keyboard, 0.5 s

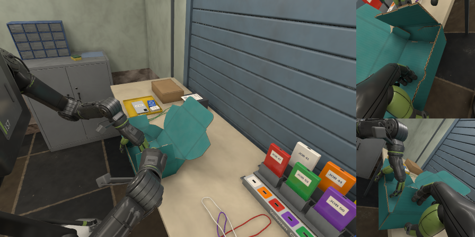R -87 483 436, -7 89 44, 6 -44 90, 47, tips 15 16 124, 24 77 125, 6 78 125, -10 40 66, -21 40 59. L -182 568 588, -15 99 3, -97 -16 20, 73, tips 15 -3 124, 21 -90 125, 4 -93 125, -12 -91 122, -27 -91 109. Base. Camera 592, 1 55 84, 100 -2 0

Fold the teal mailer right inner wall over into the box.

R> a2 f13 w27 k10 q15 l13 little -1 -1 1 L> x1 middle 1 1 0
